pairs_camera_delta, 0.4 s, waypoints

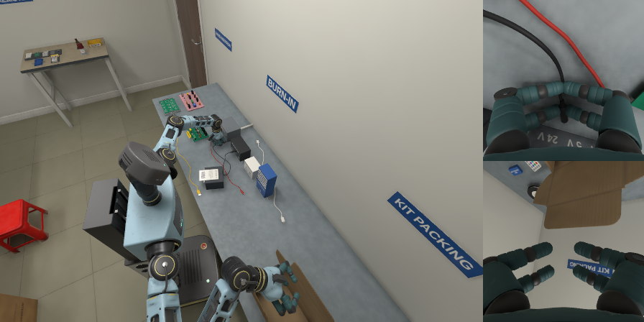R 163 394 654, 80 44 40, 1 -68 73, 25, tips 19 -20 109, 19 20 109, -19 20 109, -19 -20 109. L -175 -125 1577, -2 63 78, -78 -49 38, 0, tips 19 6 109, 19 -7 109, -19 -11 108, -19 10 108. Base. Camera 1146, 2 -63 -78

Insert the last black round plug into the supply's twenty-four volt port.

R: position x=+0 y=-1 z=+0 grip=+1 thumb thumb_x=+0 thumb_y=+0 thumb_z=-1 index index_x=+0 index_y=+0 index_z=+0 middle middle_x=+0 middle_y=+0 middle_z=+0 ring ring_x=+0 ring_y=+0 ring_z=+0 | L: position x=+0 y=-16 z=-20 rotation rx=+0.0 ry=+0.1 rz=+0.2 thumb thumb_x=+0 thumb_y=-7 thumb_z=-5 index index_x=+0 index_y=+10 index_z=-7 middle middle_x=+0 middle_y=+9 middle_z=-6 ring ring_x=+0 ring_y=-9 ring_z=-6 | base forward=+0 left=+0 turn_left=+0.0
